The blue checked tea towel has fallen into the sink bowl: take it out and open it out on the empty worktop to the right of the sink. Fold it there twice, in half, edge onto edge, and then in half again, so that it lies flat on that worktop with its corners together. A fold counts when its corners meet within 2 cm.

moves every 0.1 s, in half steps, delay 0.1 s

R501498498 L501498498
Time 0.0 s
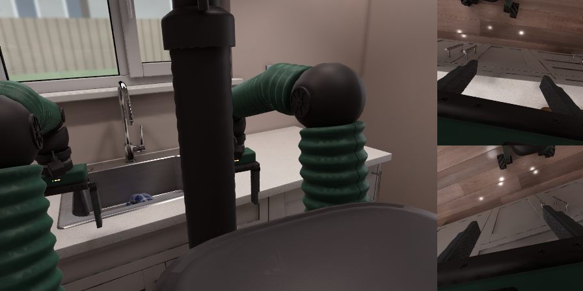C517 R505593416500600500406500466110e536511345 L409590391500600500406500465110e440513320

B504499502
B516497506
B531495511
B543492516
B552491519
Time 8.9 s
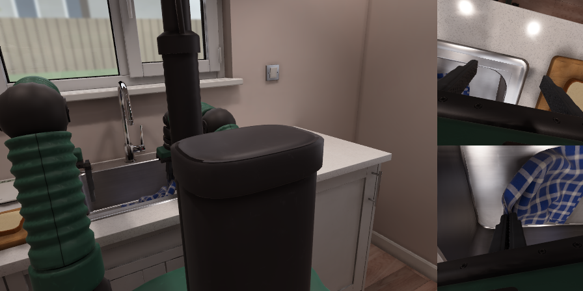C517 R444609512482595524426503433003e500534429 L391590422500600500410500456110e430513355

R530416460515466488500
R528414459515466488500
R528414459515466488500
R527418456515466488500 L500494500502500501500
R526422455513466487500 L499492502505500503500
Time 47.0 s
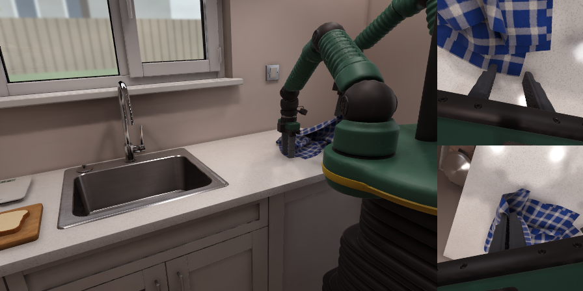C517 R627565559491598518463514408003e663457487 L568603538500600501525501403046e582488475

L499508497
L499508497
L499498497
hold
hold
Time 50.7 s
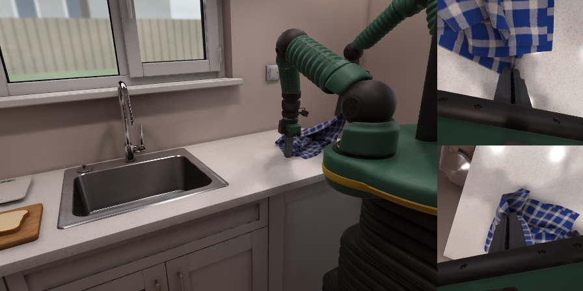C517 R627565559491598518463514408003e663457487 L568603537498600505523505403002e550491469

Re513504510 L486436489501520503500
Re527508517 L495472492
Re537510520
Re538512522
Re540514523
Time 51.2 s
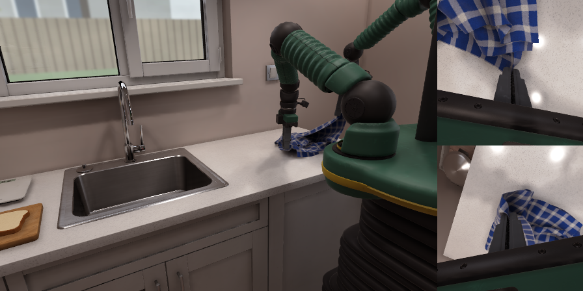C517 R627565559492598518463514408003e670458490 L565593536498600506512506401002e549487466

Re541516525
Re544520527
Re546524528
Re549530531
R499498497e550534533
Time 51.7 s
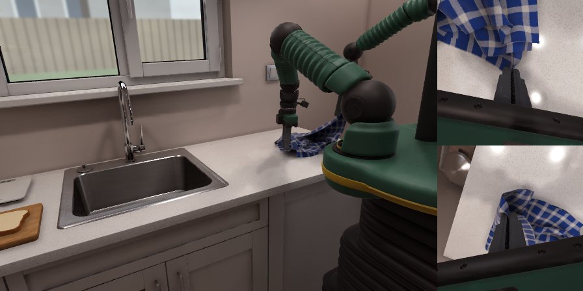C517 R627565559492598518463514408003e682463496 L565593536498600506512506401002e549487466

Re547538534 L498490496500502500500
R499496497 L491454492500514500500
R498492496500502500500 L481416486501526503500
R494480494499506502500 L475394480501532506500
R490468494497510501500 L473394476501532506500
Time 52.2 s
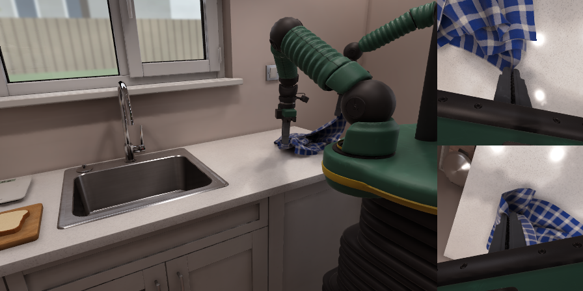C517 R627564559491598518462513409003e688467499 L563582535497600506500506400002e548479460

R487452494496516500500e489496498 L475394475502530504500e490458451
R484440495494520501500 L476396474502530504500e489460449
R483432497494524501500 L476396471501530506500e497460448
R484428495493524500500 L477396469501528506500e502462447
R487424490494524501500 L477398465503528507500e506462445
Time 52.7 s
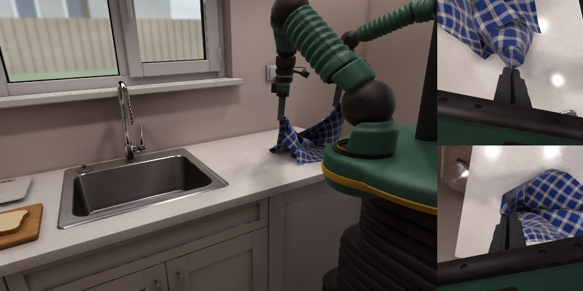C517 R623551559493599515447509416002e684464497 L557555529494599510472508404002e547467445

R494422487498524503500 L475400461503530507500e508464441
R508418484501522506500 L474402455505532508500e513464437
R517412480503522507500 L471404452505532510500e519464432
R526410476506522509500 L472406447505532510500
R529408476508522510500 L470406446505532510500
